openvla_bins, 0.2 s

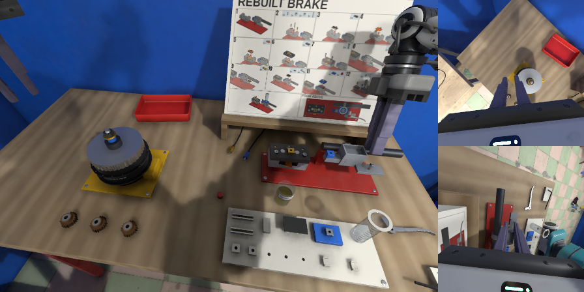R 372 4 493, -7 94 34, -12 33 -93, 15. L -342 -97 351, -18 51 84, 71 -53 47, 20. Base. Head 0 48. Camera 482, 0 -67 -74

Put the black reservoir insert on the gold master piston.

129 124 124 128 128 128 31 128 128 128 128 128 128 39 128 128 128 128 128
